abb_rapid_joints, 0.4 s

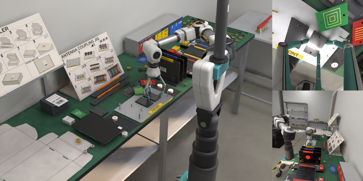R joints 80 51 -91 111 -101 83 -24, 435 -158 14, -1 0 -100, -9 -100 0, 66, tips 0 -44 199, 30 22 199, -30 22 199. Torso joints 338. Base. Camera -590 1569 1368, 46 -70 -55, -83 -55 0
MoveAbsJ [80.0,50.7,-90.9,111.2,-101.3,83.3,-23.9], vmax, fine, tool0;
g_MoveTo 66.1;
Set_thumb [0.0,-44.3,198.9];
Set_index [29.9,21.6,198.6];
Set_middle [-30.2,21.8,198.6];
Set_torso [338.1];
Set_base [0.0,0.0,0.0];

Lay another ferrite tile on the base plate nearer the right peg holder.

MoveAbsJ [79.8,50.6,-90.9,111.2,-101.4,83.2,-23.8], vmax, fine, tool0;
g_MoveTo 67.0;
Set_thumb [0.0,-45.5,198.8];
Set_index [30.9,22.7,198.5];
Set_middle [-31.4,22.9,198.6];
